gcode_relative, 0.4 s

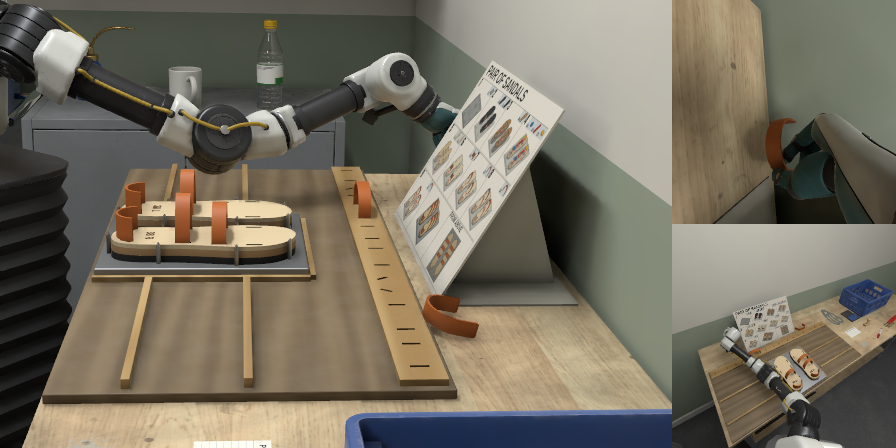R 541 -710 58, -12 -56 -82, 98 -20 0, 0, tips 15 41 124, 16 55 125, 6 44 65, -10 41 58, -21 40 52. Base. Camera -1109 -1596 525, 78 55 -29, 58 -81 3

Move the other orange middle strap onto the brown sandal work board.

G91 G1 X-0.2 Y-0.1 Z4.0
M100 (index) 0.1 0.4 1.0
M100 (ring) -0.5 0.1 1.3
